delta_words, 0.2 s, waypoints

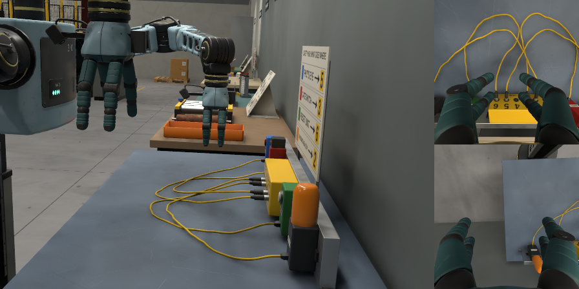R -156 111 704, 0 100 0, 6 0 100, 112, tips 19 -66 131, 19 66 131, -19 66 131, -19 -66 131. L 2 239 1194, 0 100 0, 4 0 100, 40, tips 19 28 131, 19 -28 131, -19 -28 131, -19 29 131. Base. Camera 427, 1 21 98, 100 -4 0

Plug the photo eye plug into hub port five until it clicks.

done
